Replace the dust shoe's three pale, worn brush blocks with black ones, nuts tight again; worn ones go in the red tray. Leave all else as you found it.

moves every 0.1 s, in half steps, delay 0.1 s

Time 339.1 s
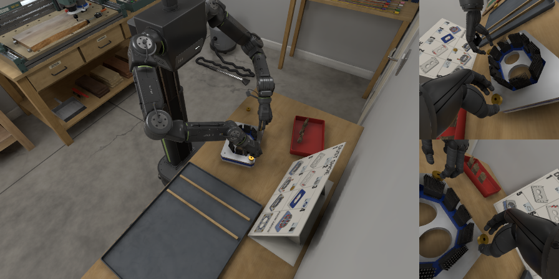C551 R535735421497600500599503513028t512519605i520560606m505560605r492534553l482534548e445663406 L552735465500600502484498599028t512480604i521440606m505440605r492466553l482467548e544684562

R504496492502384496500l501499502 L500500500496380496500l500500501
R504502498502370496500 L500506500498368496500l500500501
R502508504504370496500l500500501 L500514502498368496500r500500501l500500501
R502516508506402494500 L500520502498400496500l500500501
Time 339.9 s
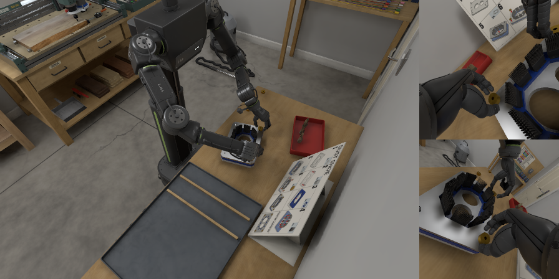C551 R536739420500600501552499586026t512520605i520558606m505559605r492534556l482533550e460667414 L552739465500600500412500548027t512480604i520441606m506441605r492466555l482468550e525698553

Rt500506500i500494500m500495500 Li500506499m500504500
Rt500501500i500494500m500494500 L498502502t500496500m500504500
R500500502498504500500t501504499i499498499m500498499 L498502502500504500500t500501500i500501500m500504500
R500500502498516500500t501510497i499495498m500496498r500500499l500500499e490494490 L498500502500516500500t500499500i500501500m499500500
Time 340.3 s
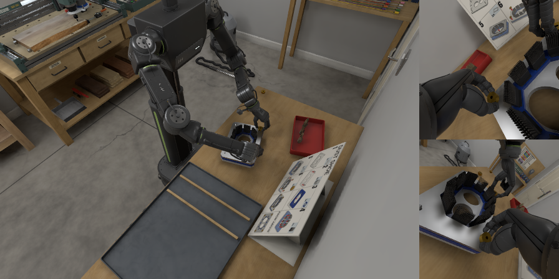C551 R536740420500600501552500586019t512522605i520554606m505555606r492534556l482533550e460667414 L552740465501600500412501548020t513477605i520444605m506445605r492466555l482468550e525698553

R498500502500536500500t502517495i498493497m500494497r500500497l500500498 L498500502502534500500t501492498i499505499m499502499r500500499l500499499
R498500502500560500500t502518494i499492497m500493497l501500498 L498500502502560500500t501486496i499508498m500506498r500500497l501500498
R498498502500582500500l501500498 L498500502500582502500t501484495i499509497m500507497l501500498
R500498502500598500500i499491498r500500498l501500498 L500498502500596502500i499510497m500508497l501500498e571450543
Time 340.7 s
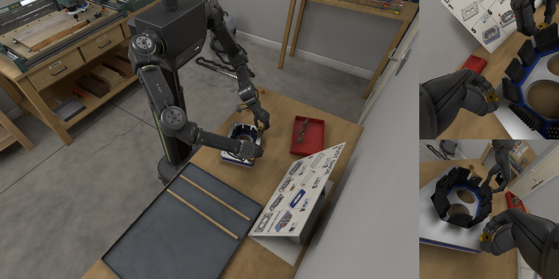C551 R536740420499600500572501570017t512524604i521554605m506554605r492534553l483533548e454666410 L552740465501600501427500568017t512475604i520445605m505445605r492466553l483467548e530696557

R498498502500604498500r500500498l500500498 L498498502500604502500t501487497i499509498m500506498r500500498l500500498
R498498504502606498500r500500498l500500498e464486481 L498498502500606502500t502486496m500507498r500500498l500500498
R498498506502604496500 L498498502498606502500i499510497r500500498l500500498
R500500506502604496500t502516495r499500498l500500498 L500500502498606502500m500508497r500500498
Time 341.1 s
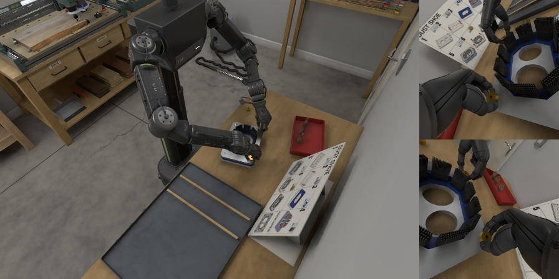C551 R536740420498600499598502522017t512525604i521554606m506554605r492534551l483533546e448663406 L552740465501600501475499597017t512475604i520445606m505445605r492466551l482467546e541687562

R502498504502606496500 L500498504498604502500t503485495r500500498l500499498
R502498502500610496500 L500498504500604502500
R502498500498610496500t506517495i498492497r500501498l500501499 L500498504500604502500i498508498m500506498r499499498
R502498500498610498500 L500498502500606502500
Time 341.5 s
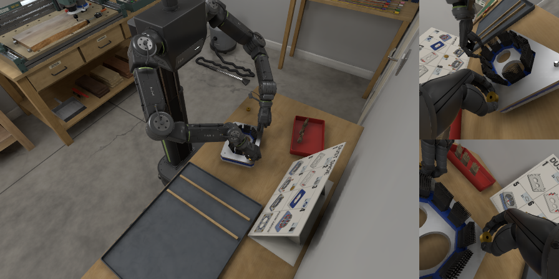C551 R536740420499600501594501467017t510524604i521553605m506554605r491534549l482533544e444672410 L552740465501600502529498596017t512475604i520446605m505446605r492466549l482466544e549678558

R500498500498604498500e535542543 L500498502498600502500
R500498500498584498500 L498498502498582504500
R500498500498560500500 L498498502498558502500
R500498502498534500500 L498498502500534502500i499510497r500499499l500499499
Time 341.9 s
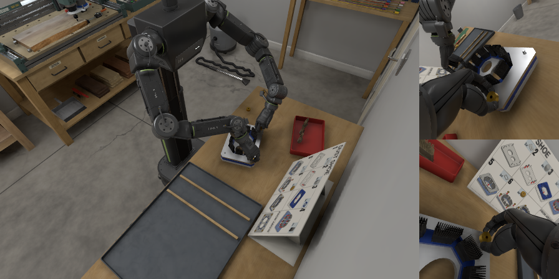C551 R536740420501600501569500428017t511524604i520553605m506554605r492534548l482534543e448677416 L552740465500600500569499572017t513475604i519445606m505446605r491465548l482466544e550676549

Lt501486496
Lt501490497i499508497m500504498r500499499
R498498502500504502500 Li499508498m500504499
Rt506518495m499494498r500501499l500501499 Li499507498r500499500
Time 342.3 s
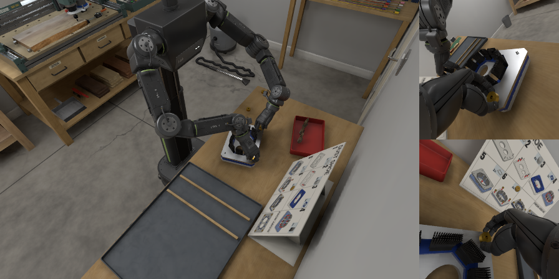C551 R537740420501600500564500423017t511524604i520553605m506554605r492534548l482534543e450678417 L552740465500600501574500567017t513476604i520445605m505446605r491464547l482465543e550676547

hold
hold
Rt503511497i499494499m500496499 Lt501493498i500505499m500503499
R500498500500498500500t500503500i500498500m500499500 L498498502500498500500t500498500i500501500m500501500
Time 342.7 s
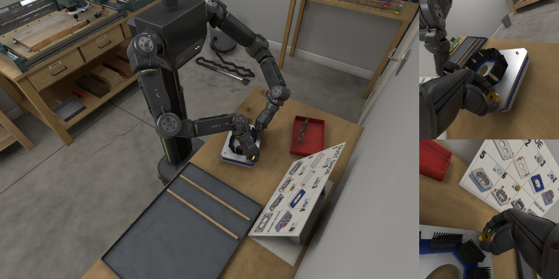C551 R536740420500600501563500423017t513524605i520554605m505554605r492535547l482535543e450678417 L552740465500600501574499567018t513476604i520445605m505446605r492464547l482465543e550675547

R500492500500494500500t499499500i500500499m500501500 L498492502500494500500t500501500i500499500m500499500
R500486500500486500500t499499500i500501500m500502500 L498484502500488500500t500501500i500498500m500498500
R498478502498474500500t500499500i500502500 L498478502498474498500t500502500i500498500m500498500
R498472502498456500500t500498499i500503500m500503500 L498474502498456498500t500502500i500497500m500497500
